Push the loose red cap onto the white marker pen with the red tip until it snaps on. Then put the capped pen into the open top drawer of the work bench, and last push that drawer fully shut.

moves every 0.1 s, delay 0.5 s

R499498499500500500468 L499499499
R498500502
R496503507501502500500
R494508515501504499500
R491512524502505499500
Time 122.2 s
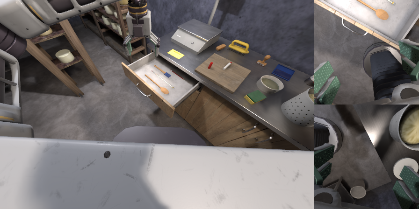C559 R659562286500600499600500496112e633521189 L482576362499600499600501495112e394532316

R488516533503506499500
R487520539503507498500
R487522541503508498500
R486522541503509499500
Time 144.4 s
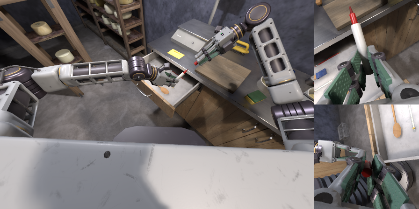C560 R552586366428568485568573507015e622588286 L521611351573562528539496408015e382568306

hold
hold
R498499498
R497500498
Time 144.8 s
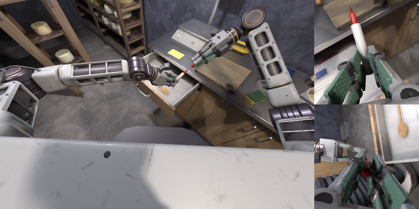C560 R549587364427566485566575507015e622589285 L521611351573562528539496408015e382568306

R495502498
R494502497
R495502497
R496501498
hold
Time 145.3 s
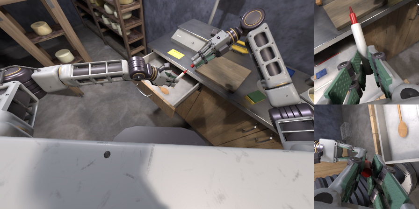C560 R548588363427567485566574507015e621589285 L521611351573562528539496408015e382568306

hold
hold
R499499498
R497500497
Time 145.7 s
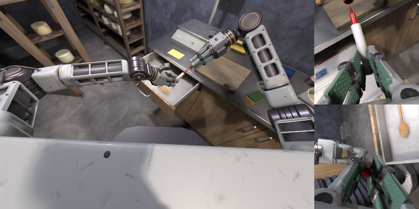C560 R546589363427567485566574507015e621590285 L521611351573562528539496408015e382568306

R496501497
R496501497
R495502497
R495502497
R496502497
R496502497
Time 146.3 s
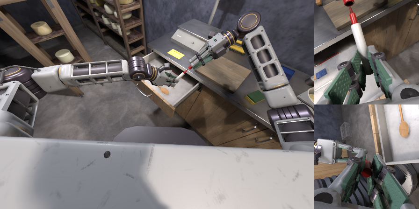C560 R545590363427567485566574507015e621591284 L521611351573562528539496408015e382568306

R495502497
R495502497
R495502497
R499498499 L500498499
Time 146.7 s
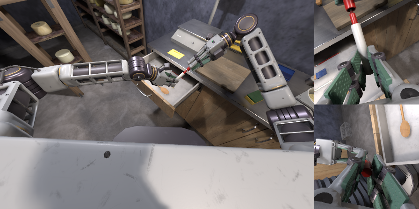C560 R544591362427567485566574507015e621592284 L521611351573562528539496408015e382568306

R502496500 L499499499
hold
hold
hold
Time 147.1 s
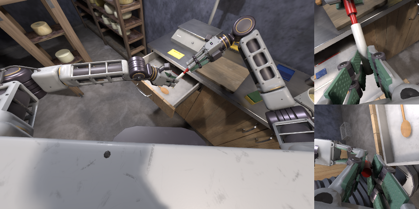C560 R542593361427567485566574507015e621592284 L521612351573562528539496408015e382568306

hold
hold
R499500498
R497501498
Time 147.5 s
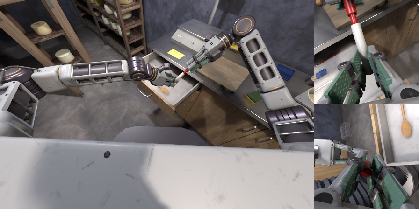C560 R542592361427566485566575507015e621592284 L521612351573562528539496408015e382568306

R496501497
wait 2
R498500498
hold
R497501498
R497501497
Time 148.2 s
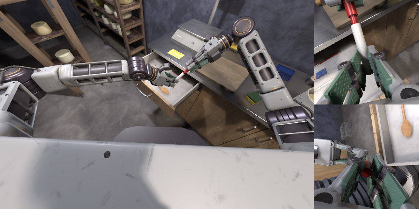C560 R542593361427566485566575507015e620593283 L521612351573562528539496408015e382568306

R497501497
R497501497
R496501497
R497501498
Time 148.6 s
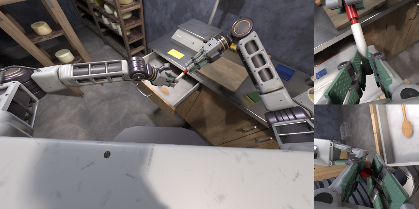C560 R541594361427566485566575507015e620593283 L521612351573562528539496408015e382568306

R497501498
R497501497
R497500497
hold
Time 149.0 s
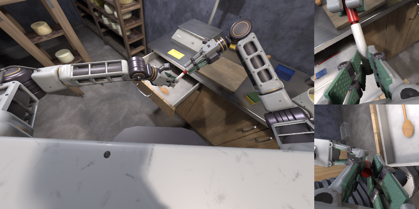C560 R540595360427566485566575507015e620594283 L521612351573562528539496408015e382568306

R497500497
R497501498
hold
hold
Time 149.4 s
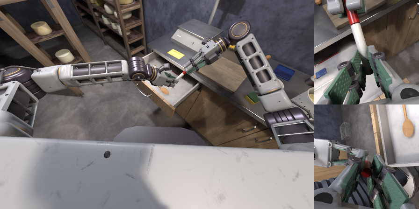C560 R539595360427567485566575507015e620594283 L520612351573562528539496408015e382568306

R497500497
R497501496
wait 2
R497501498
R496501498
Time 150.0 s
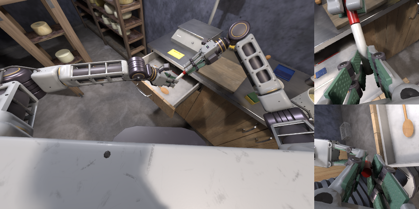C560 R539596360427567485566575507015e620594283 L520612351573563528539496408015e382568306

R495502497
R494502496
R494503496
R494504496
R493504496
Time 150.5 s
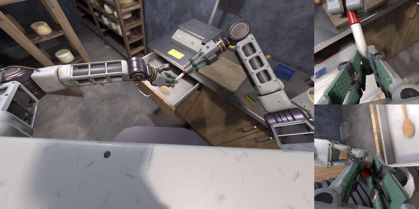C560 R539596360427566485566575507015e620594283 L520612351573563528539496408015e382568306

R493504495
R492505495
hold
R492505495
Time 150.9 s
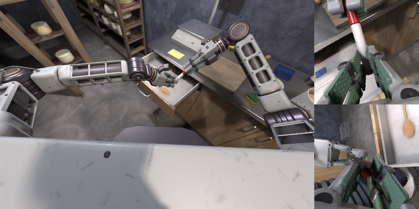C560 R539596360427567485566574507015e620594283 L520612351573563528539496408015e382568306

R492505495
R492505495
R492505496
R492506495499499500500
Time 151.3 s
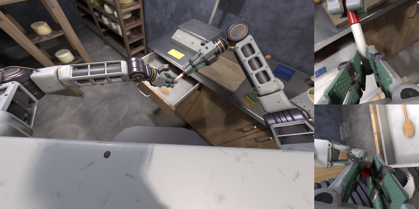C560 R538597360427567485566574507015e620595282 L519613351572563528539496408015e381568306

hold
R492505495
R492505495
R499498499500500500500 L500499499500500500500
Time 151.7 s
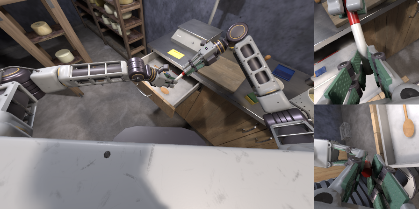C560 R538597360427567485566575507015e620595282 L519613351572563528539496408015e381568306

hold
hold
R499499498 L499499498
hold
hold
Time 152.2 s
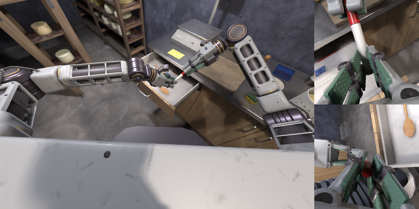C560 R538597360427566485566575507015e620595282 L519613351572564528539496408015e381568306

R500498499
hold
R501498500
R501497500
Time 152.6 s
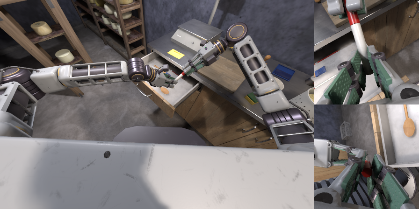C560 R538597360427566484566575507015e620595283 L519613351572563528539496408015e381568306

hold
hold
R500498499501500500525
hold
hold
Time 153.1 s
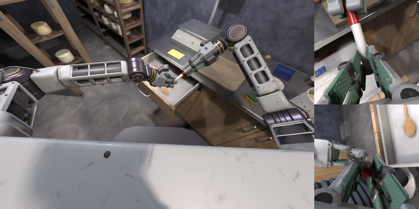C560 R538597360427566484566575506015e620595283 L519613351572563528539496408015e381568306

hold
hold
R503496500
R507492502
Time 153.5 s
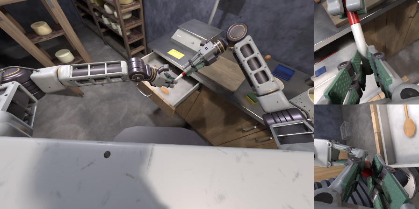C560 R538597360427566484566575507020e620595283 L519613351572564528539496408015e381568306

R511488504
R513486505
R513486505
R511488504
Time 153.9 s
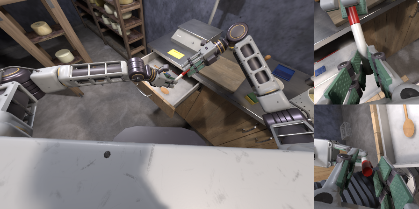C560 R539597360427566485566575507040e620595283 L519613351572564528539496408015e381568306

R506493501
R501496499
hold
R499498499
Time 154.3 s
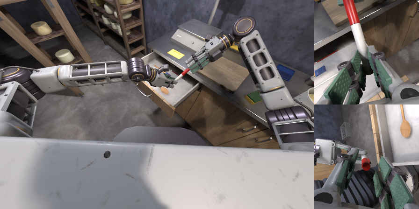C560 R544592362427566485566575507040e620593284 L519613351572564528539496408015e381568306

hold
hold
hold
hold
hold
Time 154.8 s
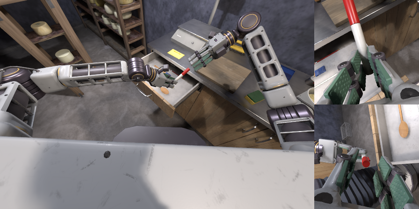C560 R546590363427566485566575507040e621591285 L519613350572564528539496408015e381568306

hold
L500499500
L501500501499499501500
L504502503497497502500
L506505507494494504500
L509508511492492506500
L511510514490491507500
L513511515489489508500
L513511516489489509500
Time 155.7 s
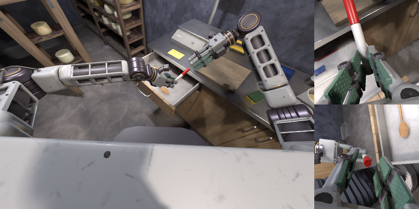C560 R546590363427566485566575507040e621591285 L520614351571565528540495408015e382568306

L513511515489489509500
L513511515489489508500
L513512515489489508500
L512511516489489509500
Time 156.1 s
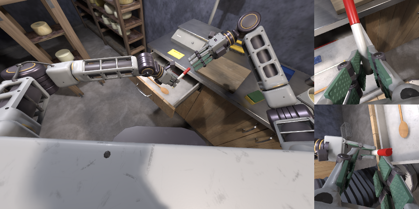C560 R546590363427566485566575507040e621591285 L524618357561575526552487416015e391569312

L512512516489489509500
L512513515489489508500
L510518513491490506500
L508525510493492505500
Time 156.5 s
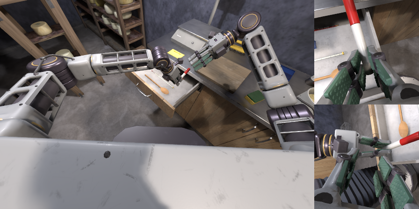C560 R546590363427566485566575507040e621591285 L530624364546586521567481429015e406568320

L505534506496495503500
L502540503498498502500
L499543501
L499541500
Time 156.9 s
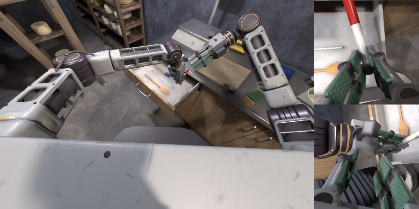C560 R546590363427566485566575507040e620591284 L536631371532594511581479444015e424567324

L499534499
L499526498
L499517499
L498510499
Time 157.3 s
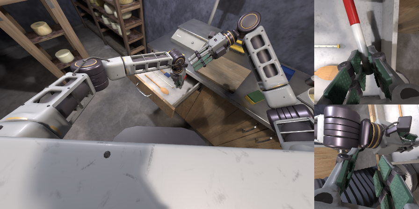C560 R546590363427566485566575507040e620591284 L538648374526596506585480451015e435573323

L498503499
hold
hold
L499498499
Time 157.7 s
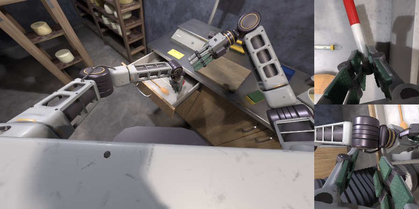C560 R546590363427566485566575507040e620591284 L538662374526596506585480451015e438579321

L499500499
L499502499
L499504499
L499504499
L499504499
L499504499
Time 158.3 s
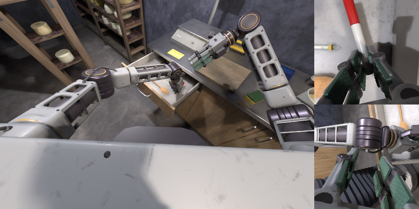C560 R546590363427566485566575507040e620591284 L538664374526596507585480451015e439581320

L499504499
L499503499
L499503499
L499504499
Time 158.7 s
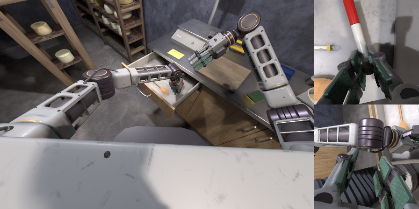C560 R546590363427566485566575507040e620591284 L538667374526596507585480451015e440582320

L499498499
hold
hold
hold
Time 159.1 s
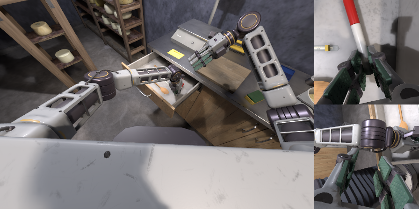C560 R546590363427566485566575507040e620591284 L538669374526596506585480451015e441583319

hold
hold
hold
L499497498500499500515
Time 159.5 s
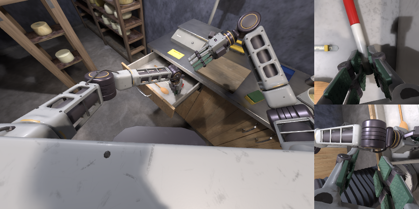C560 R546590363427566485566575507040e620591285 L538669374526596507585480451015e441583319

hold
hold
hold
hold
hold
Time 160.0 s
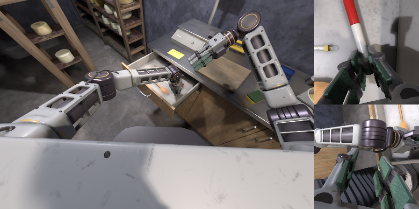C560 R546590363427566485566575507040e620591284 L538669374526596507585480451015e441583319

hold
hold
hold
hold
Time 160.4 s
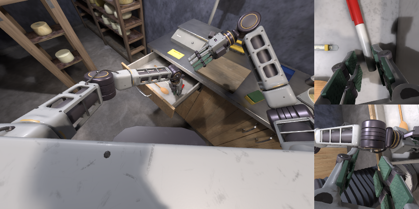C560 R546590363427566485566575507040e620591285 L538669374526596507585480451030e441583319

hold
L499495499
L499490499
L499480499
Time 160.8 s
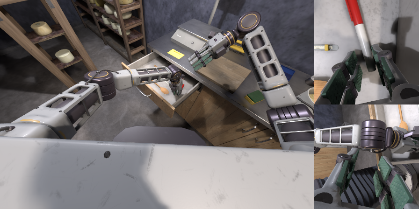C560 R546590363427566485566575507040e620591285 L538669374526596507585480452030e441583319

L499471499
L499461499
L498454499
L498450498500500499500
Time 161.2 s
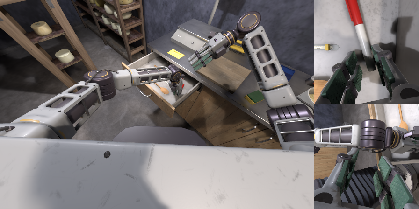C560 R546590363427566485566575507040e620591284 L538668374526596507585480451031e440583319

L496452497499499498470
L491460493498497497500
L485471490497495495500
L479485485496492492500
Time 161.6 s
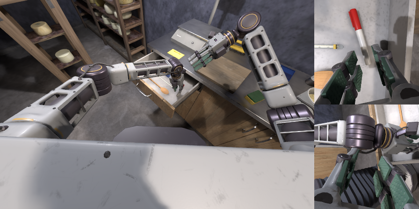C560 R546590363427566485566575507040e620591284 L538654374526596507585480452030e437577322

L474494482496489489500
L471500480495488488500
L471502479494488487500
L472503478494488487500
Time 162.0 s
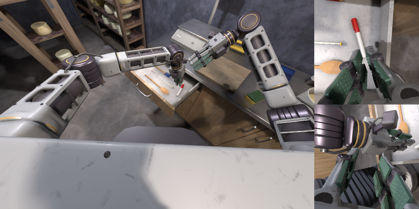C560 R546590363427566485566575507040e620591284 L535636372529595507586477455001e430569324

L471503478494487488500
L470502479495487488500
L471503480495488487500
L471503480494488487500
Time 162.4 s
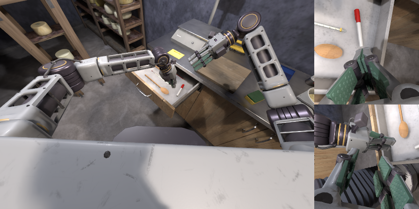C560 R546590363427566485566575507040e621591284 L525633365544590507587460471000e411572320

L471503480494488488500
L473504480495488488500
L478506482495488488500
L485508485495488488500
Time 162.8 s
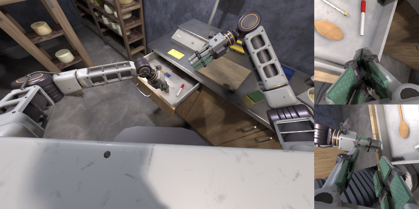C560 R546590363427566485566575507040e621591284 L512635356558581511581443492000e390577309

L491511487495487487500
L496514489494487487500
L499516491494488488500
L501517491495488488500
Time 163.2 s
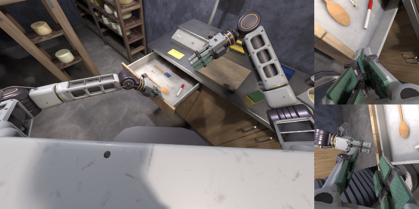C560 R546590363427566485566575507040e621591285 L500637347570570517569428512000e373580294

L501516492496488488500
L502514492496489489500e503523481
L502511493496490491500
L501510494496491492500
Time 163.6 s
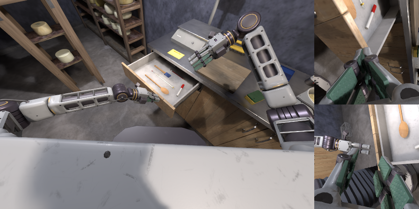C560 R546590363427566485566575507040e621591285 L497643343578557526550419530000e366583282

L501511494497492492500
L501510494497492492500
L501510494497492492500
L500511494497491492500
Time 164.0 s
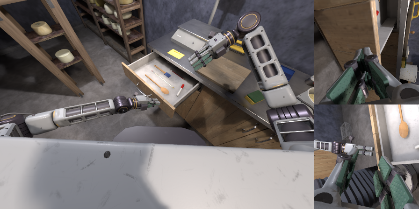C560 R546590363427566485566575507040e621591285 L498650340581546537529415543000e366592274

L501511494496490491500
L502512495496490491500
L504510498497491492500
L507507502498493494500
